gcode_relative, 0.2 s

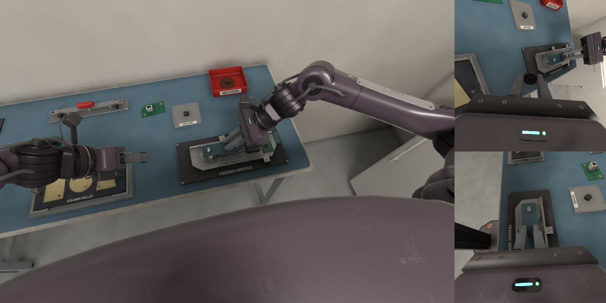R 416 -92 70, 1 69 -73, 100 -2 0, 13. L 401 144 120, 27 -63 -73, -35 -77 54, 27. Base. Head -14 62. Camera 117 -15 614, 45 -11 -89, -24 -97 0

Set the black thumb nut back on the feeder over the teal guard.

T1 G91 G1 X0.0 Y-0.1 Z-0.5 A0.0 B0.0 C-0.3 S27.6
T2 G91 G1 X0.0 Y0.0 Z0.0 A0.0 B0.0 C0.0 S0.0
